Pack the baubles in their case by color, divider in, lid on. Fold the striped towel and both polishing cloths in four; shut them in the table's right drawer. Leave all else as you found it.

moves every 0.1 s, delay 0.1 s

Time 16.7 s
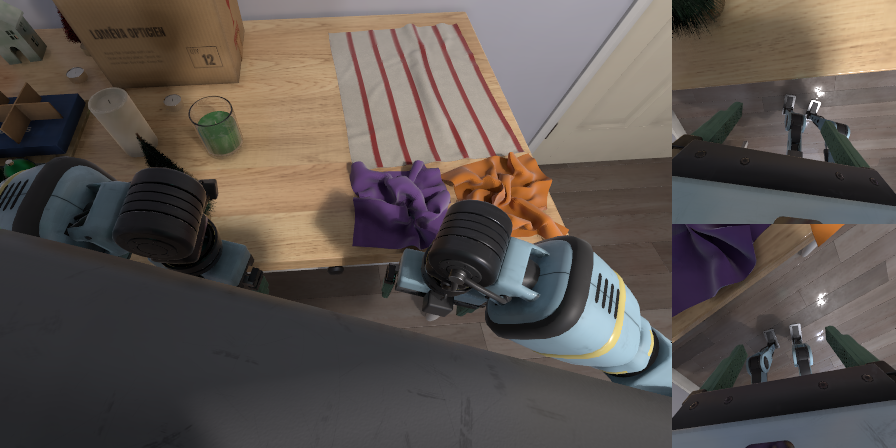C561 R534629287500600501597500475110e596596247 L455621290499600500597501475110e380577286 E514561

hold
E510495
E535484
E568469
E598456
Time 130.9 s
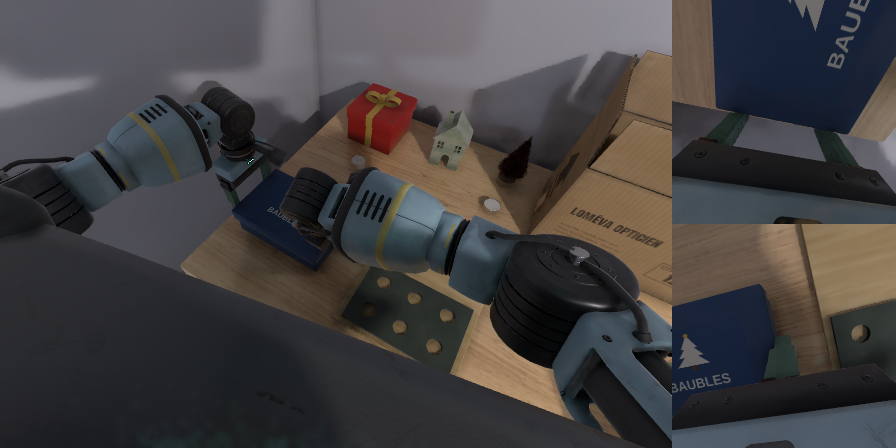C554 R500638341519594529583500445000e550570280 L450640373499600500445500417090e403578313 E521554

R503494498 L498497502
R503490498 L497491503
R503486498 L496485503
R502481498 L496481502
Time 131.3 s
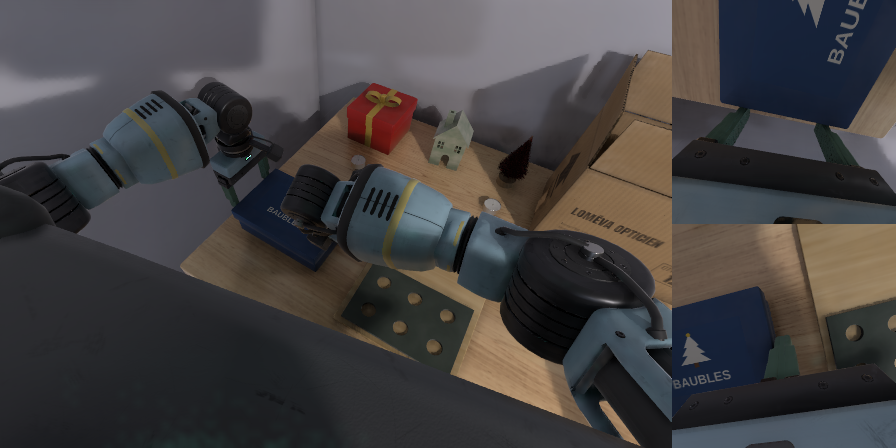C554 R501634340519594529583500445000e553568280 L449637374500600500445500416090e402577313 E521555

R503479499 L497479501
R503480499 L498479502
R503482498499500500514 L498481501500500500497
R503486496498500501507 L499485499500499500496
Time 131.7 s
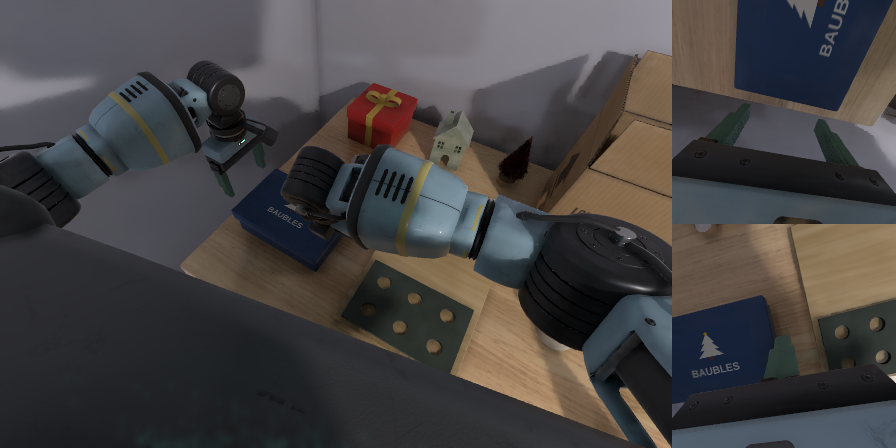C554 R503625339519594529584500445006e556563282 L448628374500600501445500416090e400574314 E521554

R505489495498499501503 L500488498500498500500
R507491493498499501500 L501490497499498500497e497494502
R507491491497499501504 L502489496499498500500
R509491489497499502500 L502490493500498500497
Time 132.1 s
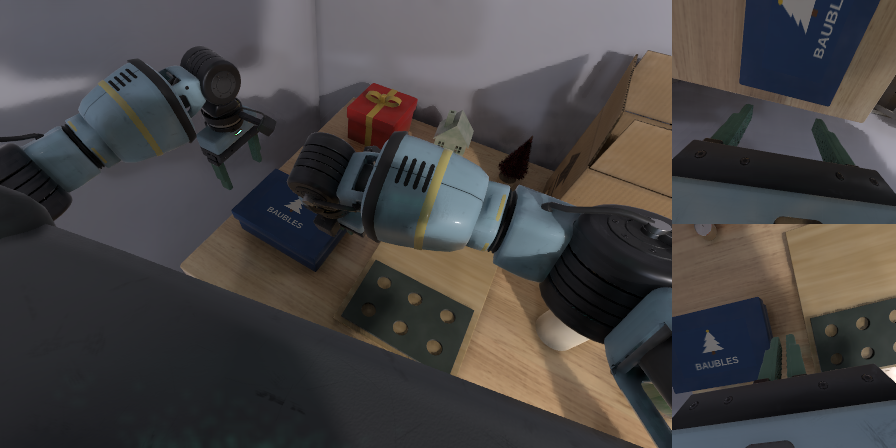C554 R505620336517595526584500446012e561561282 L448622373500600500448500415083e399571315 E521555

R510491488497499502504 L502489492
R511492485497499501500 L503490490500498500497
R512492483497499501505 L504490488
R514493481497499502500 L504491486499498500497
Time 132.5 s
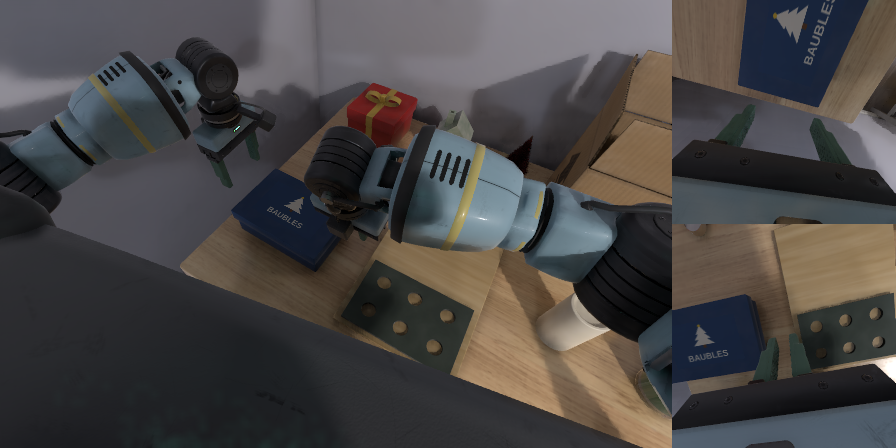C554 R510616329514596523585500448021e570560281 L450618369500600501450500414077e397570314 E521554

R516493480497499502504 L505492485499497500500
R517493478497499501500 L505492484500498500497
R518493476497499501504e524503491 L505492482500498500500
R519494475497499501500 L506492480500498500497
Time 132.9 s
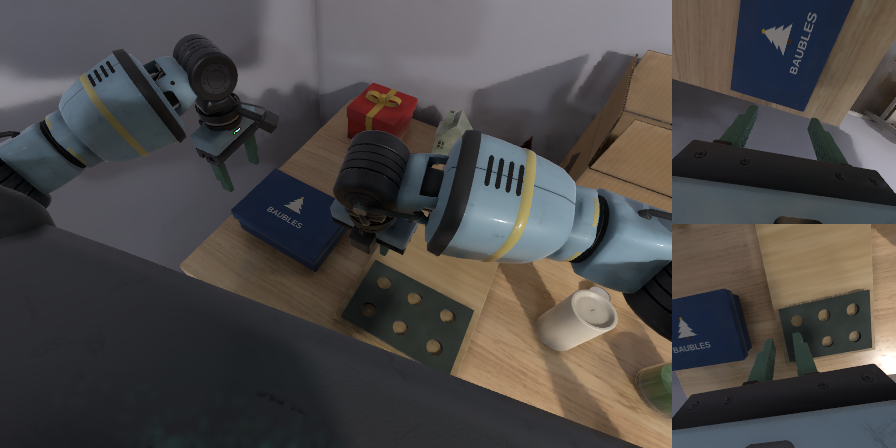C554 R517613320511597519586500449029e581561278 L452614361500600501453500412071e394570312 E521555

R520495473497499501504 L507493479500498500500
R521495471497499501500 L508494478499498500497
R522495469497499502504 L509494476499498500500
R523496468497499502500 L509494475500498500497
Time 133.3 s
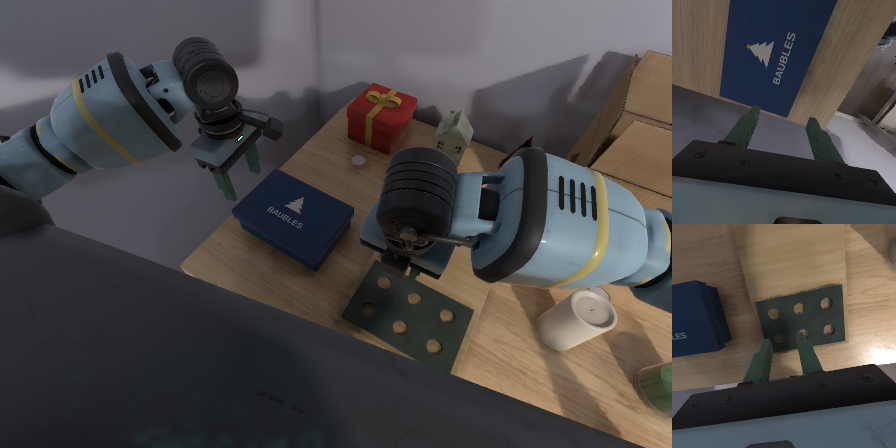C554 R526610307509598516587500451037e593561272 L455611352500600500456500410065e392570311 E521554

R524496467497499501504 L509495473500498500500
R526496466497499501500 L510495472499498499497
R527497464497499501505 L511496471499498500500e498498500
R528498462497499501500 L511497469500498500497e499498501
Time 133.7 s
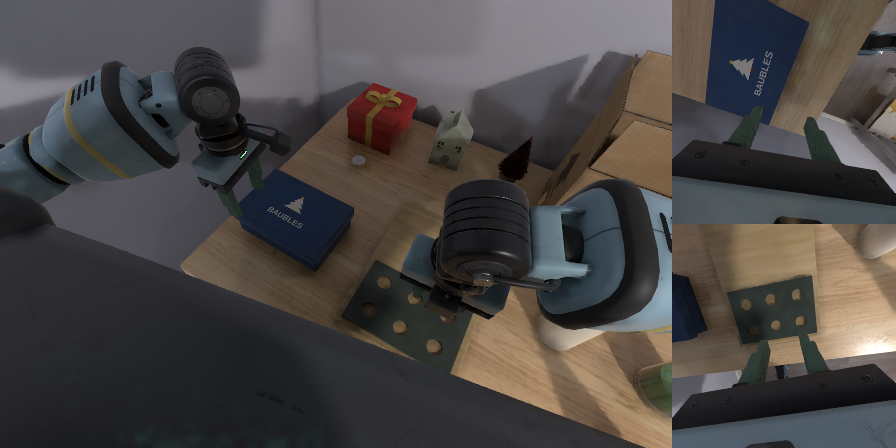C554 R538609292507599513588500452046e607561263 L460609339500600500458500409059e391570310 E521554

R528498461497499502504 L512497469500498500500e500498501
R529499460497499502500 L513498467499498500497e502497502
R528499462497499501500 L513498468e503493505
R518501476 L507501480499499500497e501495504
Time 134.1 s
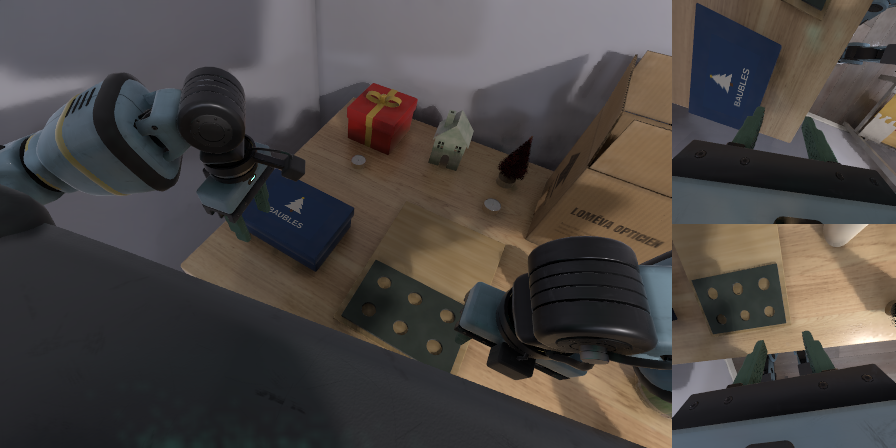C554 R550608275504599509589501454050e621560248 L465608326500600501461500408053e391569311 E521554

R506500492 L502501494
L500500500
R499500501
hold
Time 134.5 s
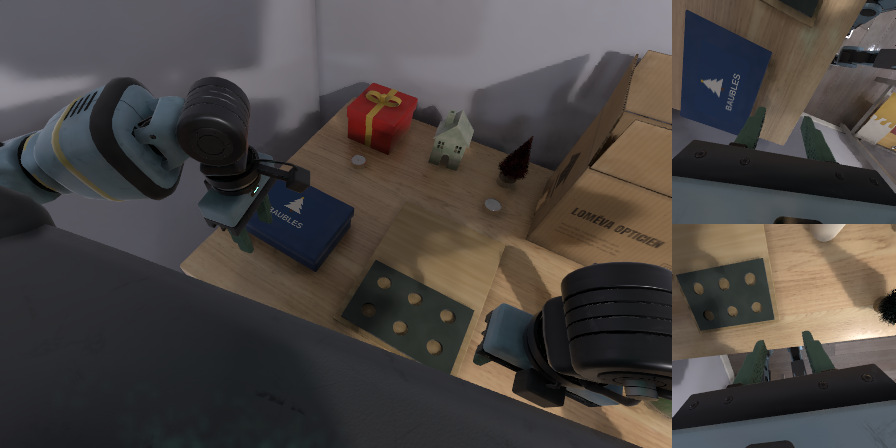C554 R551608272504600508589500454050e622560245 L466608323500600500462500408050e392568311 E521555

hold
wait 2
L501500500
hold
L500500500
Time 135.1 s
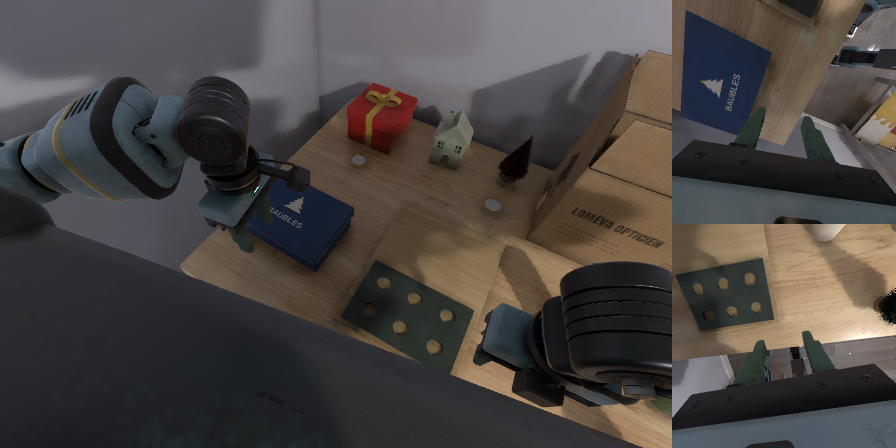C554 R551608272504600508589500454050e622560246 L466608324500600500462500408050e392568311 E521554

hold
B497499498
B488494492
B476487485
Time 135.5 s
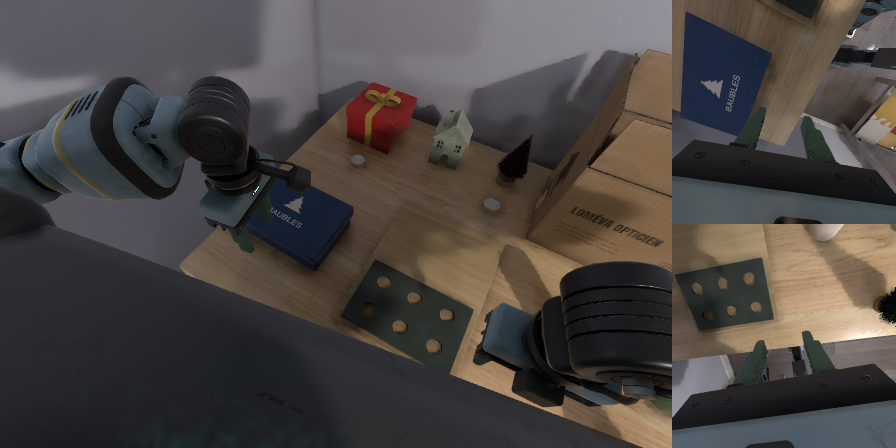C554 R551608272504600508589500454050e622560244 L466608323500600500462500408050e392568310 E521555

B464481478
B454477472
B448474468
B446473467
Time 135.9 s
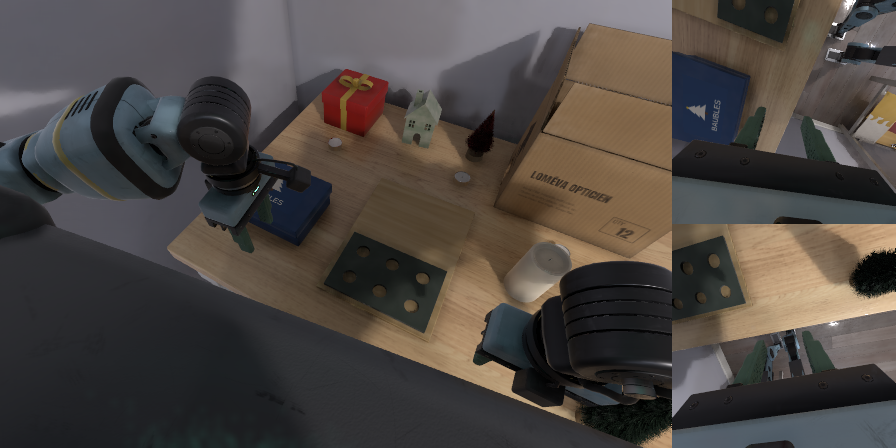C554 R551608272504600508589500454050e622560245 L466608323500600500462500408050e392568311 E521554

B449474468
B455477471
B463482477
B474487484
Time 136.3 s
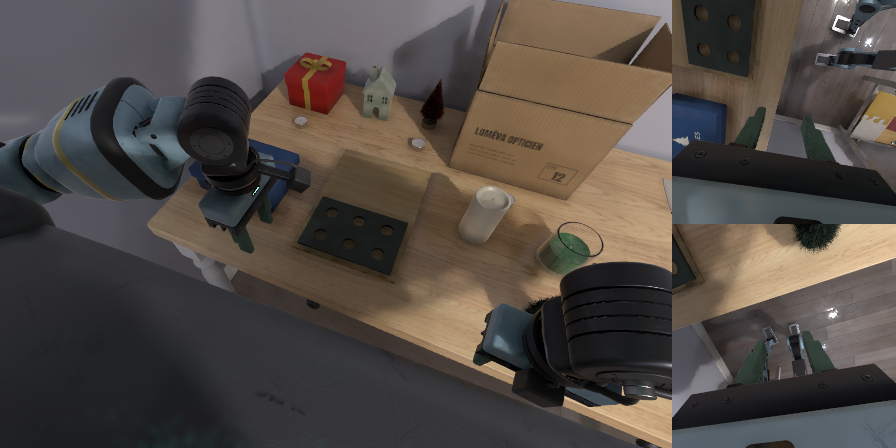C554 R551608273504600509589500454050e622560246 L465608324500600500462500408050e391568312 E521554

B487494492
B497498498
B502498500
B502495500
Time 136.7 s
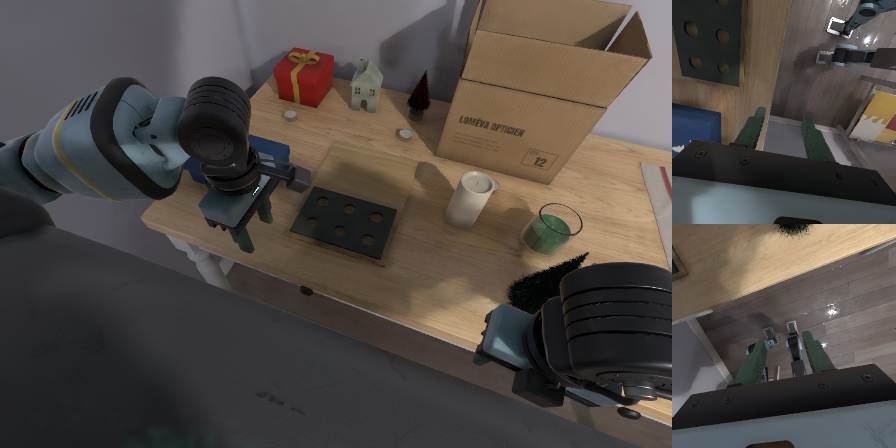C554 R551608272504600508589500454050e622560245 L466608323500600500462500408050e392568311 E521554

B500491500
B499488500
B499485500
B499483500
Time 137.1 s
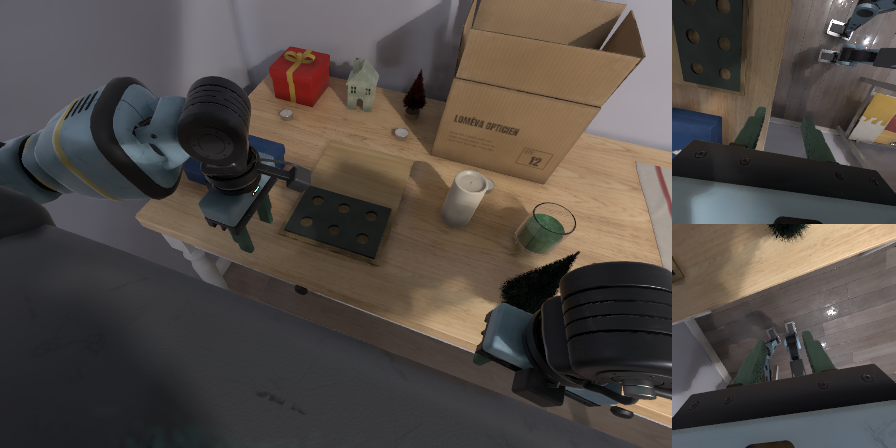C554 R551608273504600508589500454050e622560246 L466608324500600500462500408050e392568312 E521554

B500481500
B500478500
B500476500
B500474500
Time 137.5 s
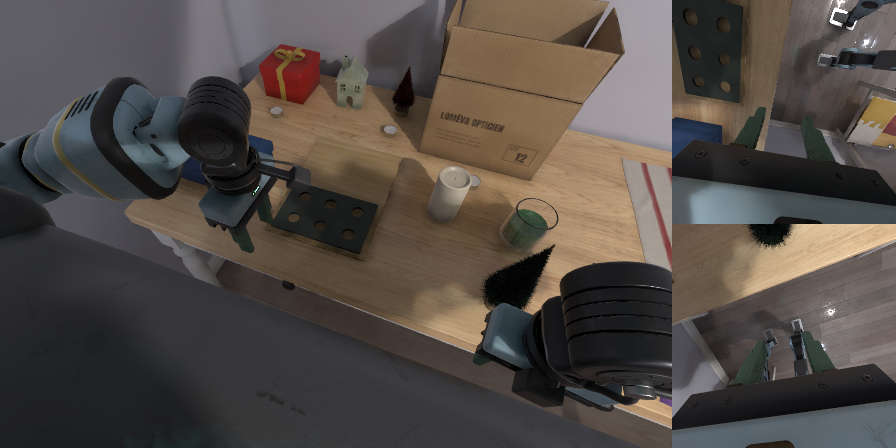C554 R551608272504600508589500454050e622560246 L466608324500600500462500408050e392568311 E521555

B500471500
B500469501
B500468501
B500467500
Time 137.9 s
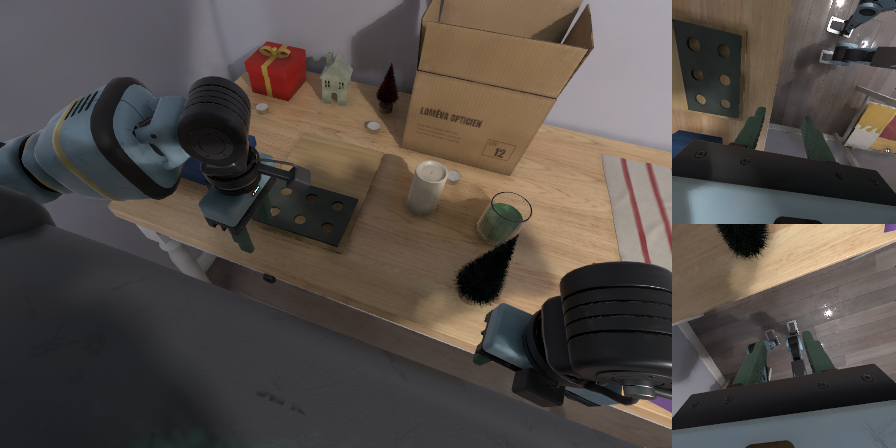C554 R551608273504600508589500454050e622560246 L466608324500600500462500408050e391568311 E521554

B500465500
B500464500
B500463500
B500462500
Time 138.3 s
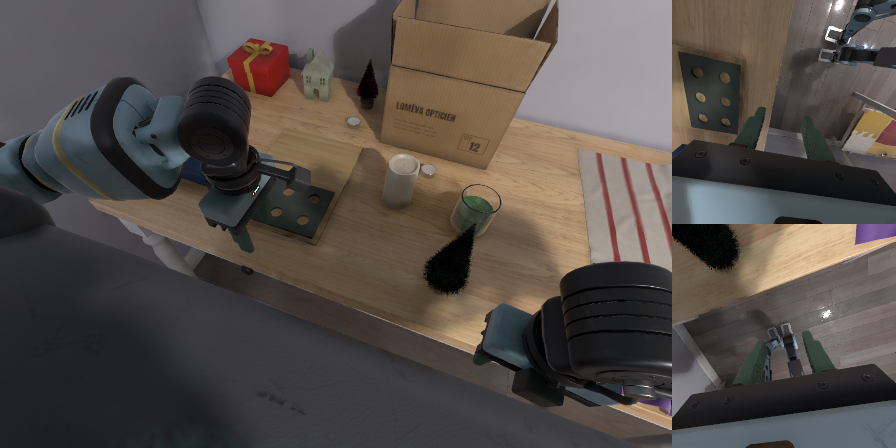C554 R551608272504600508589500454050e622560246 L466608324500600500462500408050e392568311 E521554

B500461500
B500461500
B500461500
B500460500
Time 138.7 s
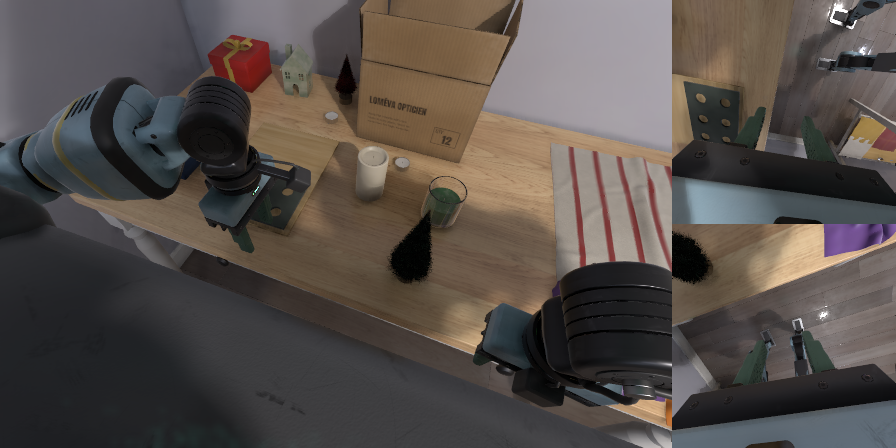C554 R551608273504600508589500454050e622560246 L466608324500600500462500408050e392568311 E521554

B500460500
B500461501
B500462501
B500462500
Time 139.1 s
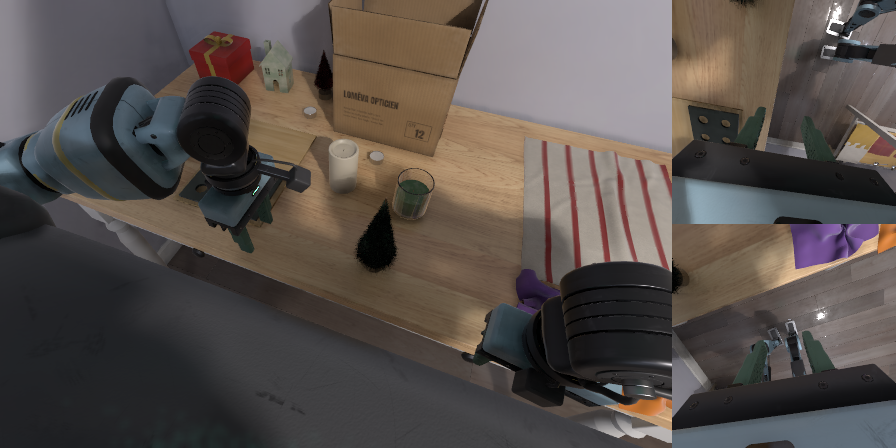C554 R551608273504600508589500454050e622560246 L466608324500600500462500408050e391568311 E521554

B500463500
B500465500
B500466500
B500467500
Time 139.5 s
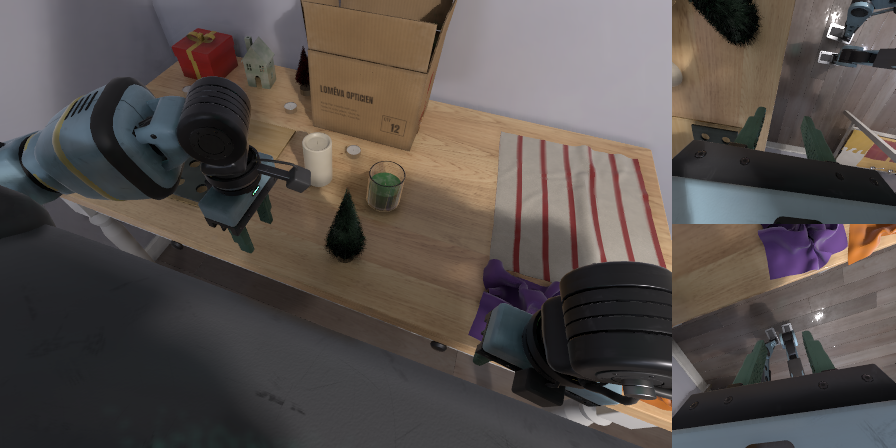C554 R551608273504600508589500454050e622560246 L466608324500600500462500408050e392568311 E521554

B500469500
B500471500
B500473500
B500475500
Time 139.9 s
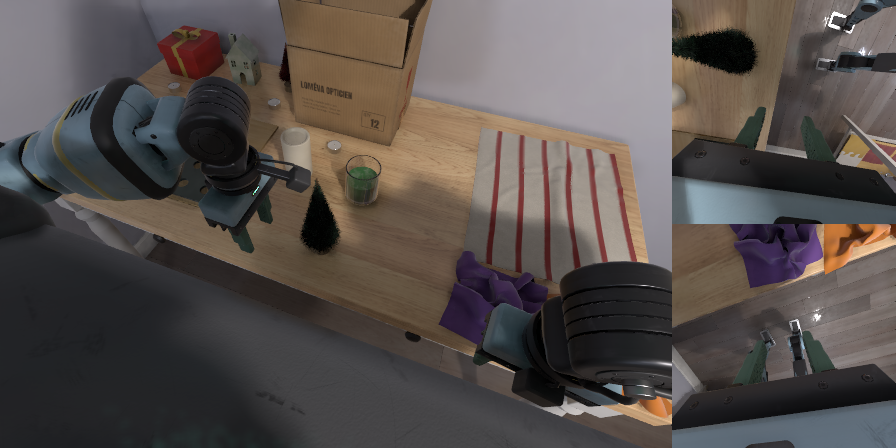C554 R551608273504600508589500454050e622560246 L466608324500600500462500408050e391568311 E521554

B500478500
B500480500
B500483500
B500485500
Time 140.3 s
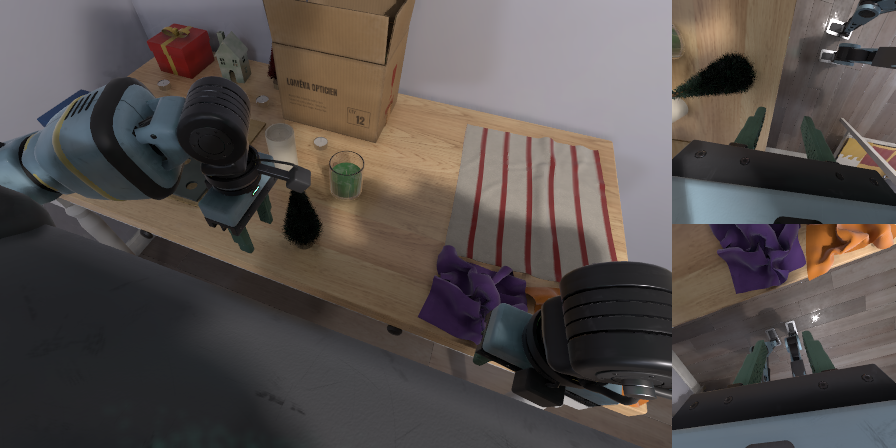C554 R551608273504600508589500454050e622560246 L466608324500600500462500408050e391568311 E521554

B500488500
B500491500
B500494500
B500496501
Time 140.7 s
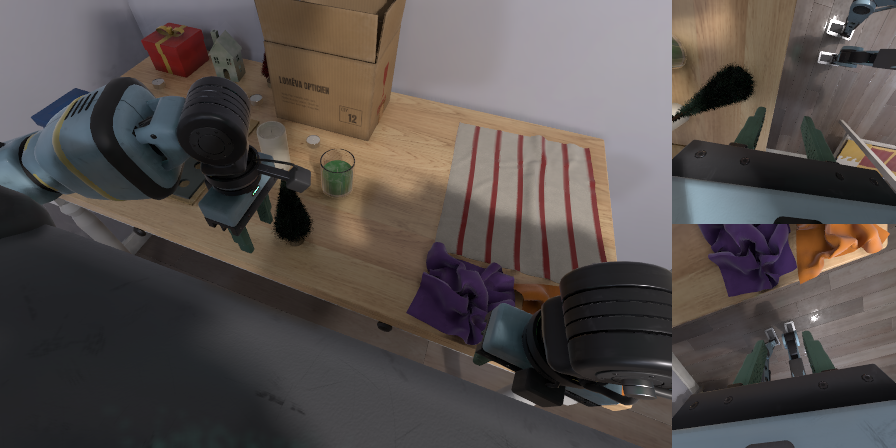C554 R551608273504600508589500454050e622560246 L466608324500600500462500408050e391568311 E521554

hold
B504495500
B509489499
B514483500
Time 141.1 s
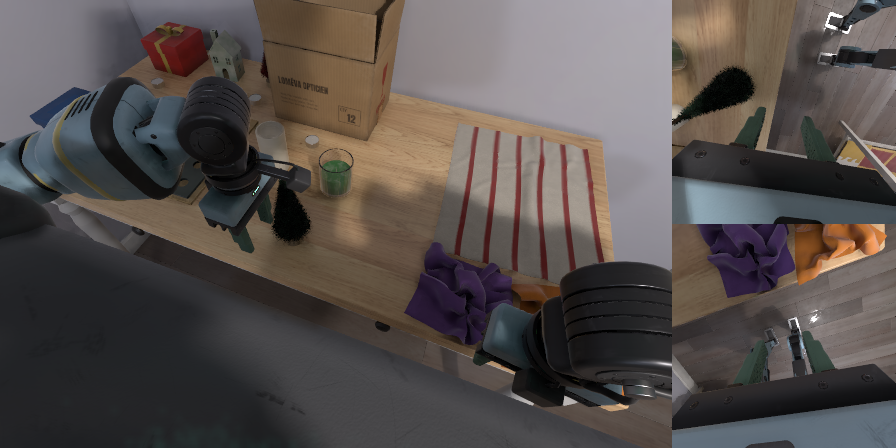C554 R552608273505600508589500454050e623560246 L466608324500600500461500408050e393568312 E521554

B518477500
B521473500
B524469500
B526467500
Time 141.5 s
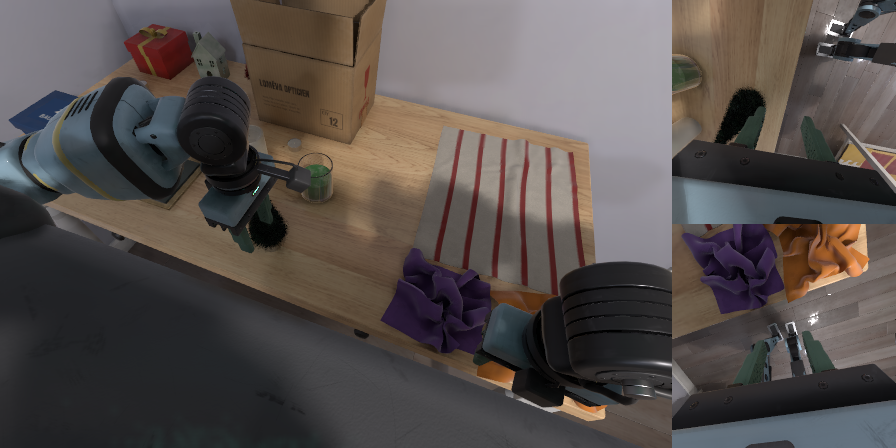C554 R551608273504600508589500454050e622560246 L466608324500600500462500408050e392568312 E521554

B527465500
B527465500
B527466500
B524470500
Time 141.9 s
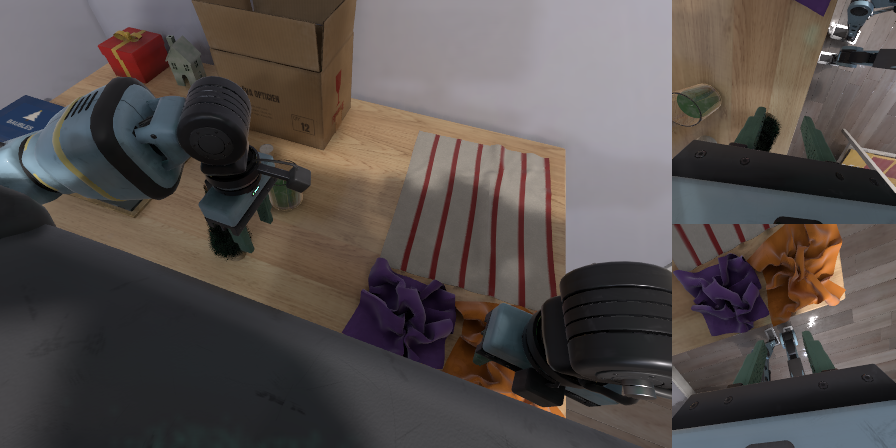C554 R551608273504600508589500454050e622560246 L466608324500600500462500408050e391568311 E521554

B522473500
B518477500
B514482500
B509488500
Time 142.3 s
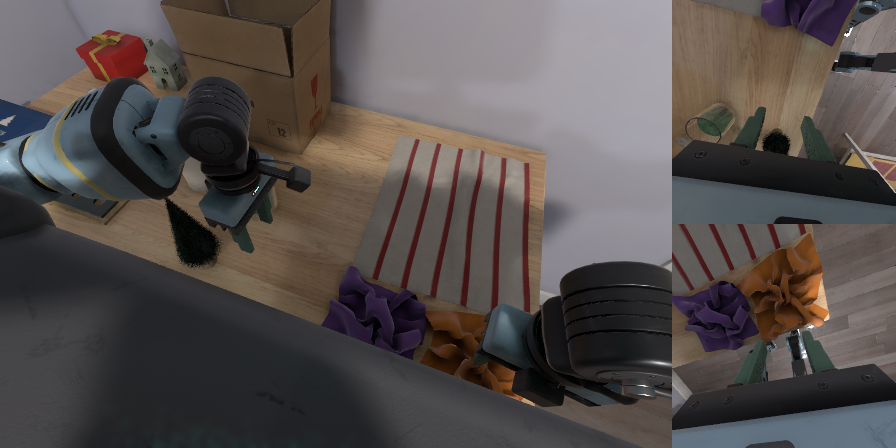C554 R551608272504600508589500454050e621560245 L465608323500600500462500408050e391568311 E521555

B505494500
hold
hold
hold
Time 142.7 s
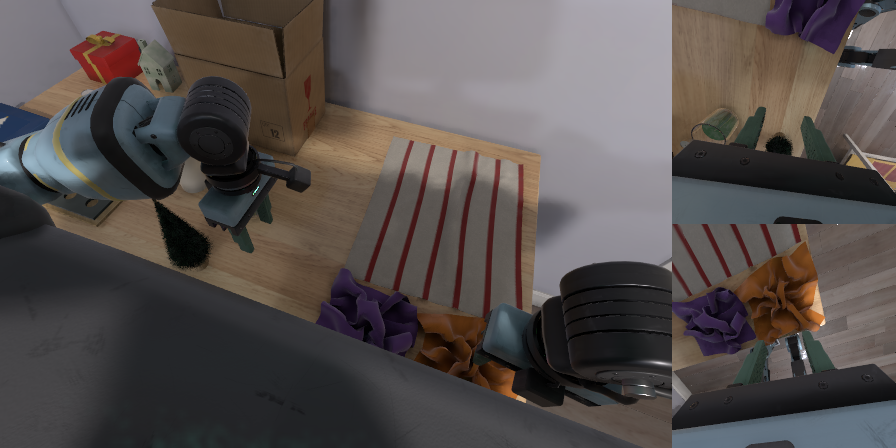C554 R551608272504600508589500454050e622560245 L466608324500600500462500408050e392568311 E521555

hold
hold
hold
hold
E496499
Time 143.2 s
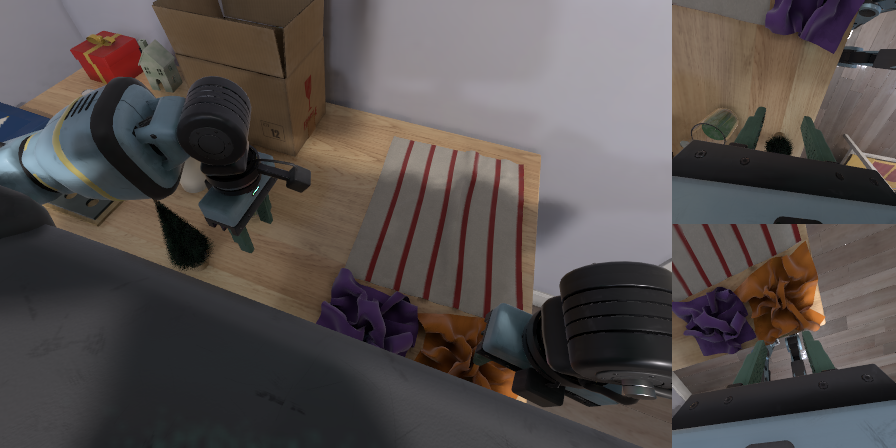C554 R551608272504600508589500454050e622560246 L466608324500600500462500408050e392568311 E521554

E477496
E449493
E427490
E425490
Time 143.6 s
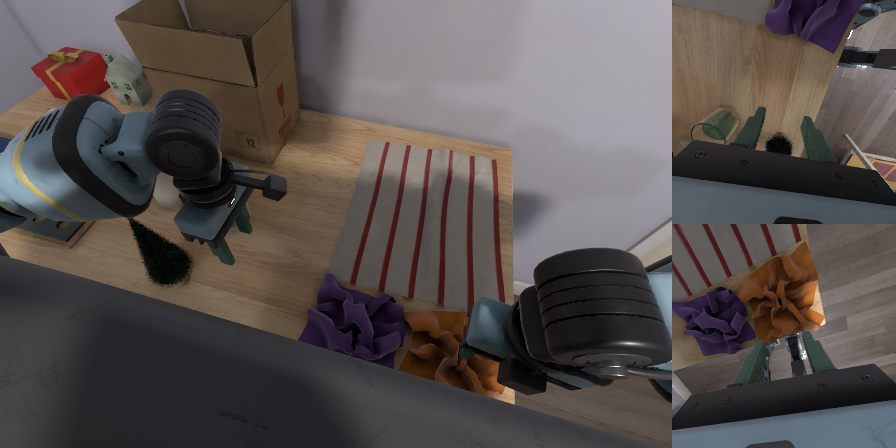C552 R544608280503600509595500469050e618560266 L451608316500600500478500403050e380568292 E511553

E445492
hold
hold
hold
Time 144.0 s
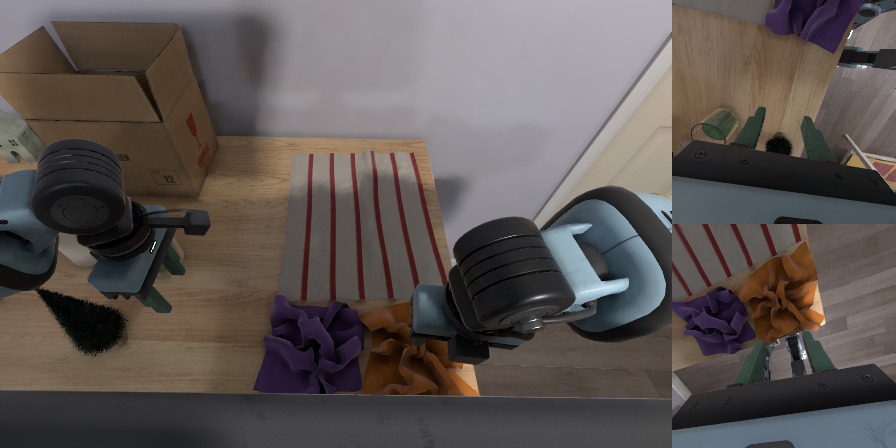C551 R533609288501600509599500488050e609561287 L435609306500600500496500400050e370569268 E500552

hold
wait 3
Le498492501
Le495483503
Le494479504
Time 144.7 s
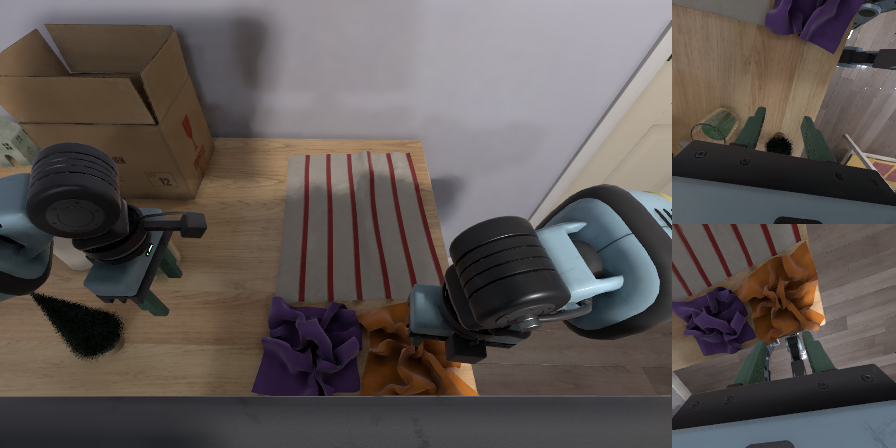C551 R533609288501600509599500488050e609561288 L435609305500600500497500400050e369566269 E500552

Le495480504
Le496479503
Le497479503
Le498480503
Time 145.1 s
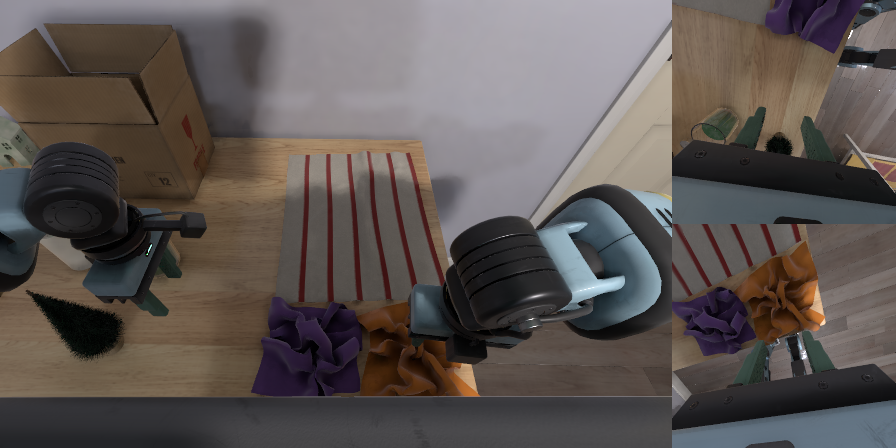C551 R533609288501600509599500488050e609561288 L435609305500600500497500400050e367556270 E500552

Le498481503
Le499480504
Le500481504
Le500481503
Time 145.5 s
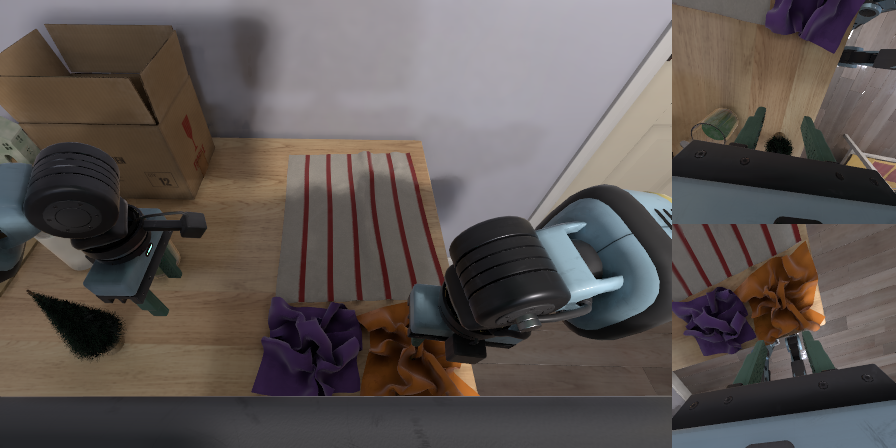C551 R533609288501600509599500488050e609561288 L435609305500600500497500400050e367548271 E500552

hold
Le501493501
L499500500
hold
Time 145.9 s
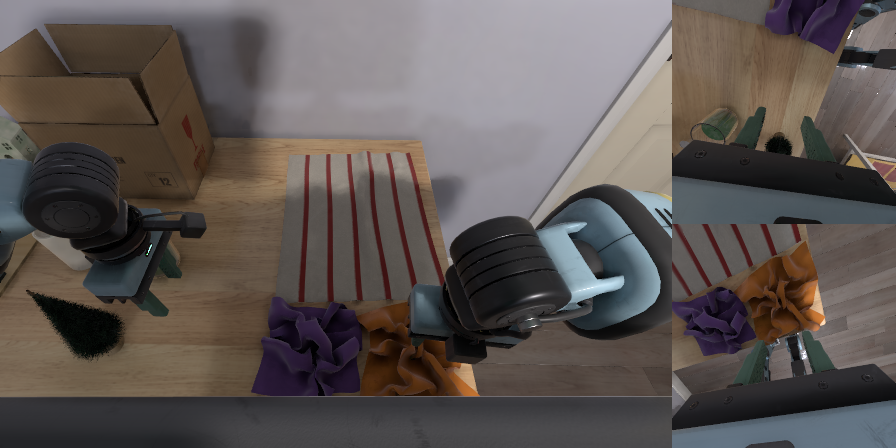C551 R533609288501600509599500488050e609561288 L435609305500600500497500400050e367544272 E500552

hold
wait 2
B501500500
B503501500
B504501500
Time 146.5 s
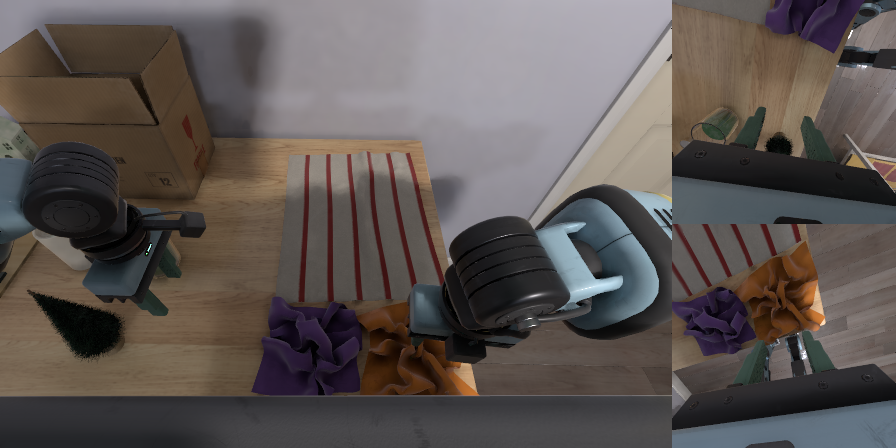C551 R533609288501600509599500488050e609561288 L435609305500600500497500400050e367544272 E500551

B505501499
B507501499
B508501500
B509501500
